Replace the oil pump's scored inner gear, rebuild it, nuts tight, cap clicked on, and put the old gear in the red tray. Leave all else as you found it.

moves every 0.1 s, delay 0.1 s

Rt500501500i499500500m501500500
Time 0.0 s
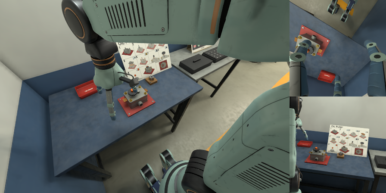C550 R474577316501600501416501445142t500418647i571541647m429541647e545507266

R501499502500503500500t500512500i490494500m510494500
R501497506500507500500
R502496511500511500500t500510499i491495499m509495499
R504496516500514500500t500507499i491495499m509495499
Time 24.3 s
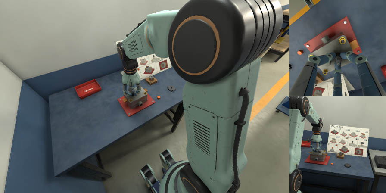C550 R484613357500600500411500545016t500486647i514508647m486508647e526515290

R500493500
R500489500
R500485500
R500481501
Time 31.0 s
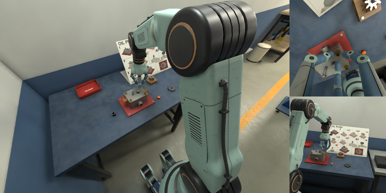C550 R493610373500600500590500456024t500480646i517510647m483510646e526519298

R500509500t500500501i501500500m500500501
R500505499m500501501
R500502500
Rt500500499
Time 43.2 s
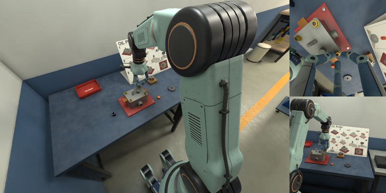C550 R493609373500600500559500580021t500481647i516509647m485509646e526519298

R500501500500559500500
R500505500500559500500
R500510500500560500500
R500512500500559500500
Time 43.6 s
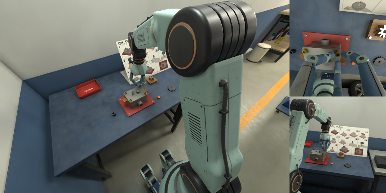C550 R493610373500600500599500515021t500481647i516509647m485509646e526519298

R500510499499556500500
R500506499499535500500
hold
Rm499500501
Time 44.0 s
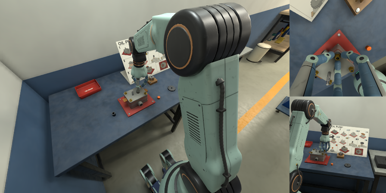C550 R493614373500600500576500435020t500481647i516509647m485509646e525520299

R500500501501500500500m498500501
hold
hold
R500500500500498500500t500505500i496497500m503498501
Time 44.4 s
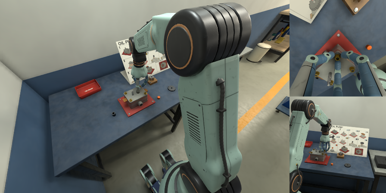C550 R493614373500600500575500434021t500481647i516509647m485509646e525520299

R500500499500492500500m504498500
R500501500500473500500t500505500i495497500m505497500
R500501500501452500500t500503498i496498498m506498497
R500500500501443500500t500511494i487493492m513493492
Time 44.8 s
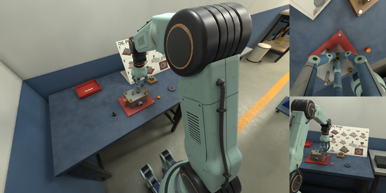C550 R493614373500600500586500450012t500486647i512507647m488507647e525520299

R500501500501441500500t500516491i481488487m520490487
R500500500500442500500t500520489i477486483m524487483
R500499500500441500500t500522486i474484479m528484478
R500500500501440500500t500523486i473485478
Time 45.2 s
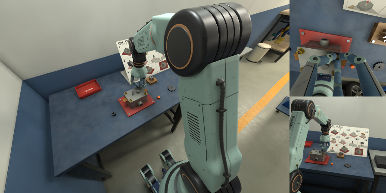C550 R493614373500600500594500533007t500488646i510505645m490506645e525520299

R500500500501441500500t500522486i474485479m524486481
R500500500500441500500
R500500500500441500500
R500500500500441500500t500521487i475485480m524486482
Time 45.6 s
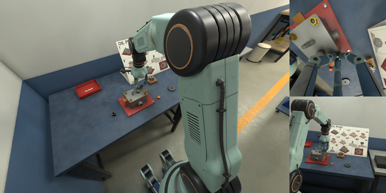C550 R493614373500600500533500594006t500489645i510505645m491505644e525520299

R500500500500441500500
R500500500500441500500
R500500500501440500500
R500500500501441500500
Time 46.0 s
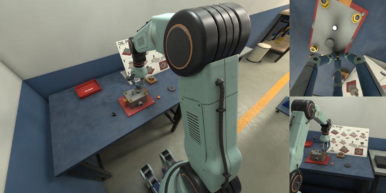C550 R493614373500600500447500585006t500488645i510505645m491505645e525520299

R500500500500441500500
R500500500500441500500
R500500500500442500500i474486480m523486482
R501500500501441500500
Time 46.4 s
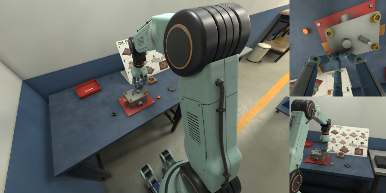C550 R493614373500600500401500513006t500488645i510505645m491505645e525520299

R501500500501440500500
R500500500500441500500
R500500500500441500500
R501500500501442500500
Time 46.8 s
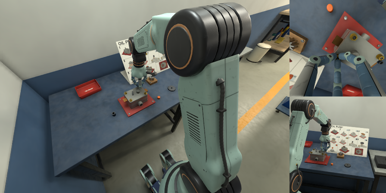C550 R493614373500600500421500439007t500489645i510506645m490505645e525520299

R501500500501445500500
R500500501500466500500
R500500501500487500500
hold
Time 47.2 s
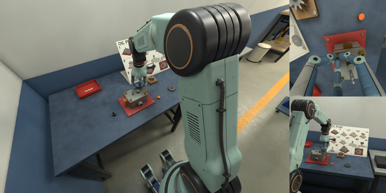C550 R493614373500600500493500400007t500489645i510506645m490505645e525520299

hold
R500498500t500516491i481488486m519489487
R500496500500505500500t500505497i493496496m507496496
R500494501500525500500t500499500i501501500m500501500
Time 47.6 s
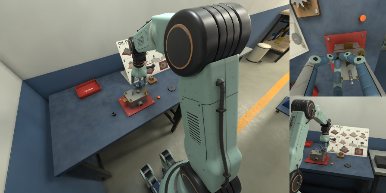C550 R493614373500600500494500400007t500488646i510506645m490505645e525520299

R501491501500547500500t500497500i502502500m498501500
R501489500500557500500t500497500i502502499m497501499
R500491499499559500500t500496500i503502500m497501500
R499495500499559500500t500497501i503501501m497502501
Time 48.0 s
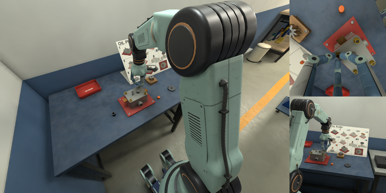C550 R493610373500600500431500427013t500485646i513508645m488507645e526519298

R500498500499559500500i502501501m497502501
R500500500499559500500t500498501i502501501
R500500500499560500500m498501501
R500500500499559500500
